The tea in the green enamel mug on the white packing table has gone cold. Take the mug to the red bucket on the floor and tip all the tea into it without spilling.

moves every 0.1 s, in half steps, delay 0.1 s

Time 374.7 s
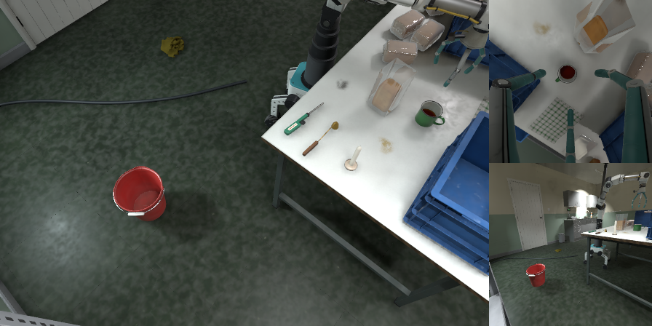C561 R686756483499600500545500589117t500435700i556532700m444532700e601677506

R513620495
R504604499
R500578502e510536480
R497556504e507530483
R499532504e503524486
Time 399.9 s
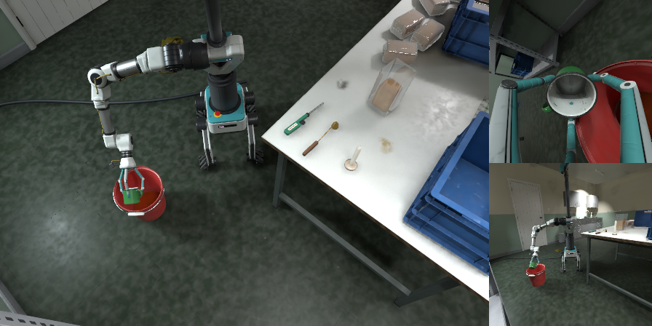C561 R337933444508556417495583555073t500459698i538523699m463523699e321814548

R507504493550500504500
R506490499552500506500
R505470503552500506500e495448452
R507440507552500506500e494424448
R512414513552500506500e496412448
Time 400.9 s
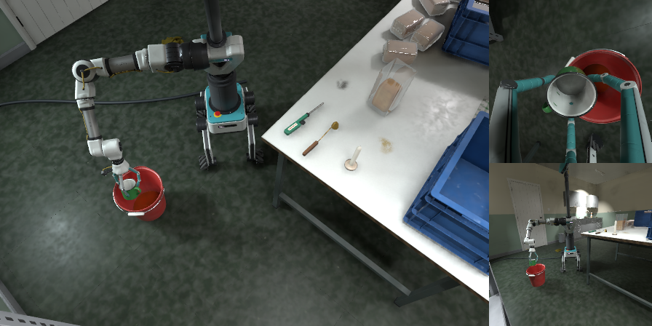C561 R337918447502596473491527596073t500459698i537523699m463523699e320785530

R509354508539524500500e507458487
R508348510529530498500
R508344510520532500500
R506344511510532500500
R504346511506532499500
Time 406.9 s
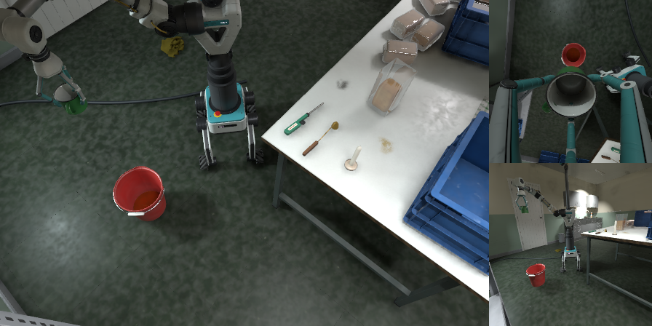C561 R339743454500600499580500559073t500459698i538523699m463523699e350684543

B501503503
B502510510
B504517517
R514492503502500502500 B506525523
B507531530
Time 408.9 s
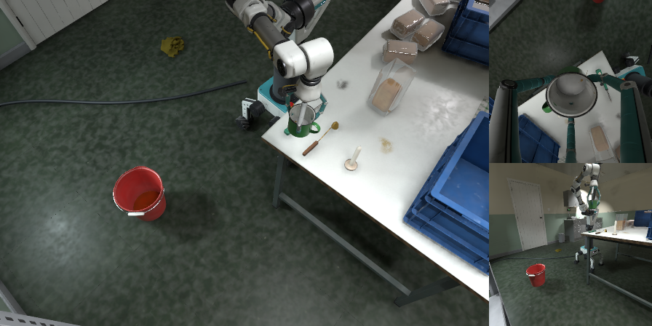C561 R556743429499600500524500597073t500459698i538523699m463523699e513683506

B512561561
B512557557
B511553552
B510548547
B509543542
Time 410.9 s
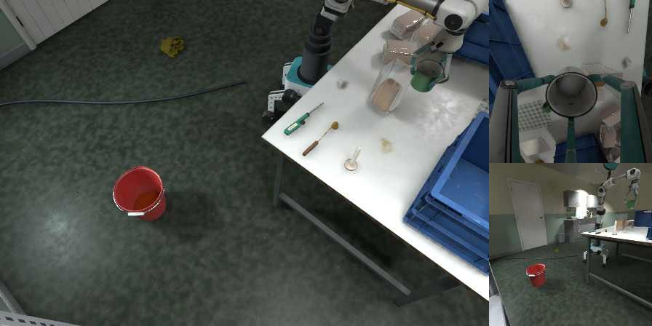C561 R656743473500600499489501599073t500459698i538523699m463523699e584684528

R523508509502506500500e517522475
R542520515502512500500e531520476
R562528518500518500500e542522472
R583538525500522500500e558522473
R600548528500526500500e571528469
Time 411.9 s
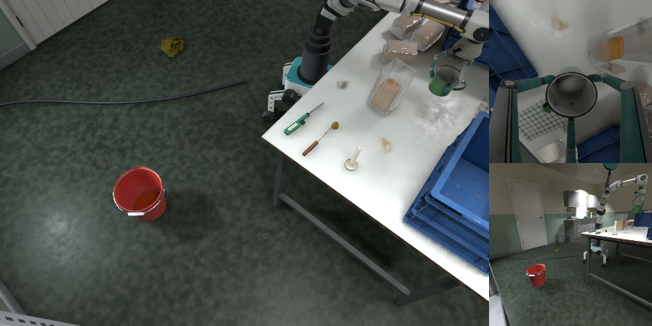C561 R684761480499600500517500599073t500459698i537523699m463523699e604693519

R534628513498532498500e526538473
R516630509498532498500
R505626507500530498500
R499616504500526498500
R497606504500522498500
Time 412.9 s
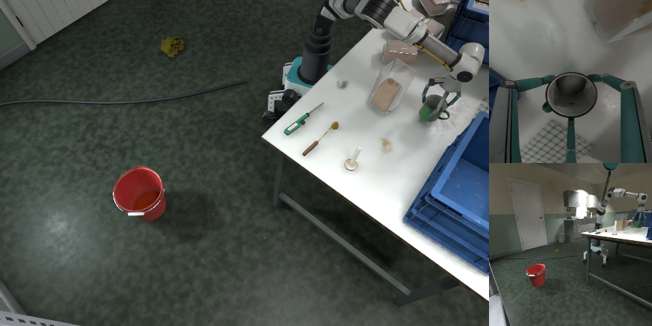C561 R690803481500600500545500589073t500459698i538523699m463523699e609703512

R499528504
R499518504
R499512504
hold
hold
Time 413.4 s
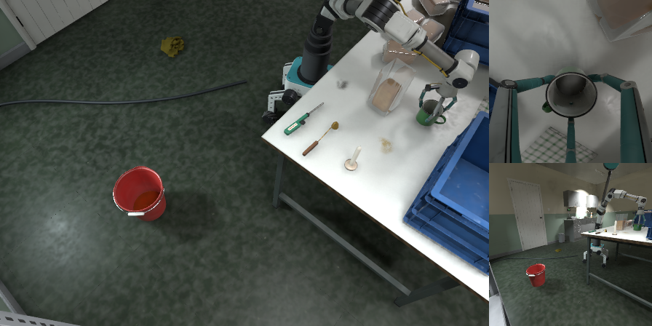C561 R690810481500600500545500589073t500459698i537523699m463523699e610705511

hold
hold
R497498504t500537490i455472484m546473484
Rt500513498i484490497m516490497
Rt500499500i501500500m499500500
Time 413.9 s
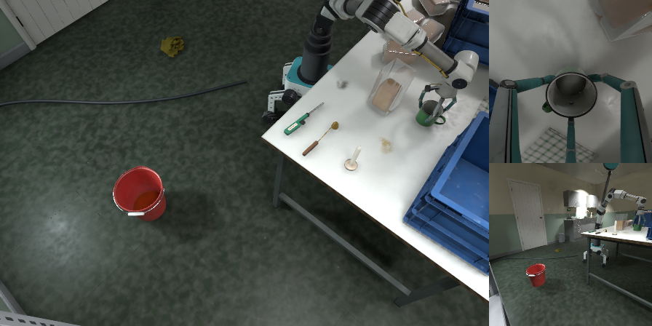C561 R690811481500600500545500589073t500459698i538523699m463523699e610705511

Rt500499500i501501500m499500500
Rt500498500i501501500m499500500
Rt500498500i501501500m499501500
Rt500494500i504502500m496502500
Rt500488501i509504500m489505500
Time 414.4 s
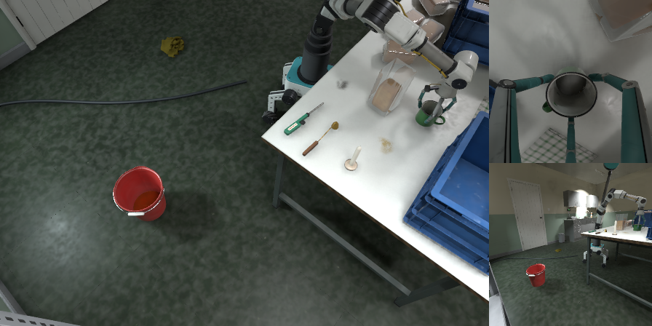C561 R690811481500600500545500589080t500455698i541525699m460525699e610705511

Rt500485501i512506500m487506500
Ri509504500m491504500
hold
Rm499500500
R500496502
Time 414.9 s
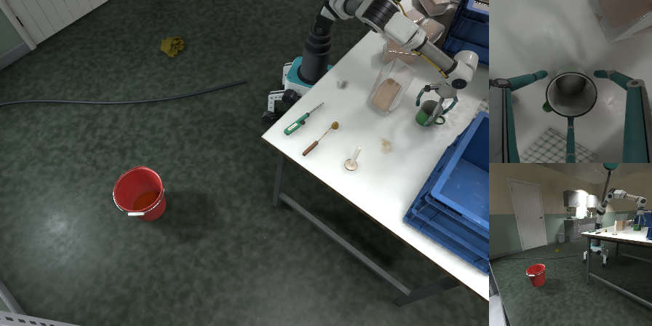C561 R690811481500600500545500589109t500439699i553531699m448531699e610705511

R500488502
R500476502
R499456504
R499436504
R499412504
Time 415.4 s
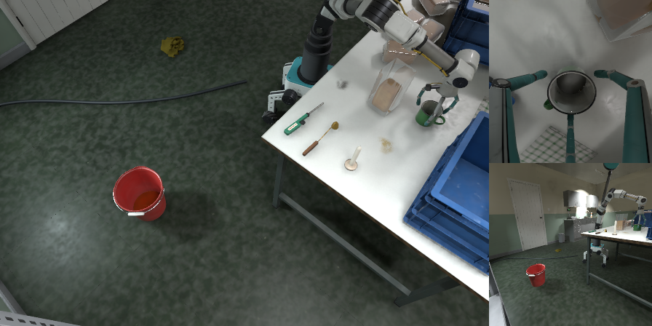C561 R690808481500600500545500589109t500439699i553531699m447531699e610704511

R500394502e493478513
R500378502e493474517
R497370504e496472520
R499372504e499476516
R499380504e500488508
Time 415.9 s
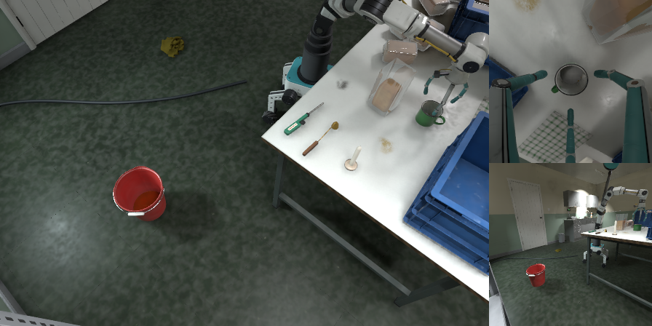C561 R690786481501600500545500589109t500439699i553531699m447531699e606697516

R499396504e505494505
R498414502e509496504
R497436504
R497454504
R499472504
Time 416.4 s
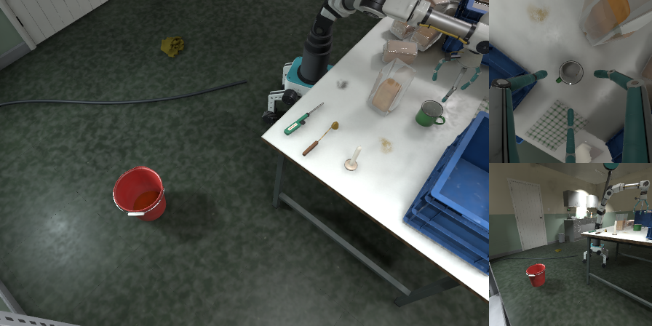C561 R690769481501600500545500589109t500439699i553531699m447531699e606695517

hold
hold
hold
hold
hold
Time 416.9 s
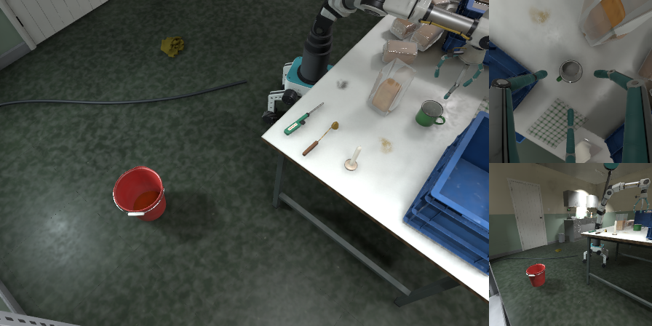C561 R690766481500600500545500589109t500439699i553531699m447531699e607694518

hold
hold
hold
hold
hold
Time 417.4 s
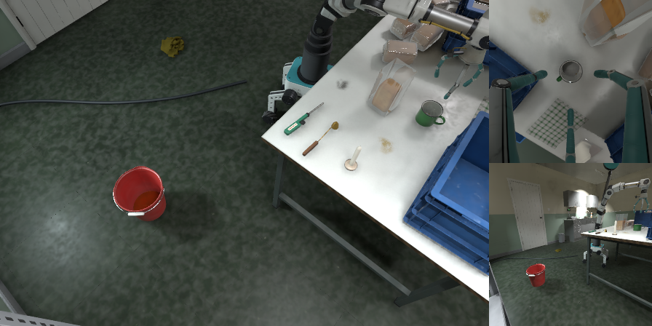C561 R690766481500600500545500589109t500439699i553531699m447531699e607694518

hold
hold
hold
hold
hold
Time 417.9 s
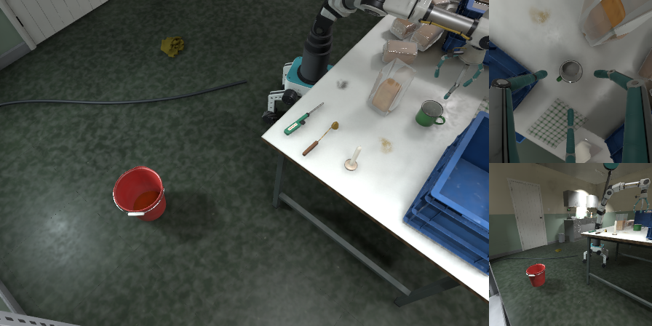C561 R690766481500600500545500589109t500439699i553531699m447531699e607694518

hold
hold
hold
hold
hold
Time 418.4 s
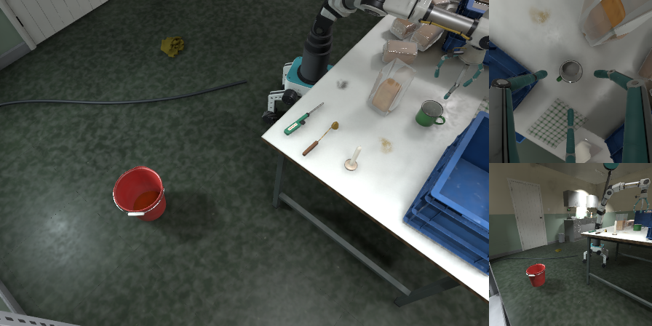C561 R690766481500600500545500589109t500439699i553531699m447531699e607694518

done
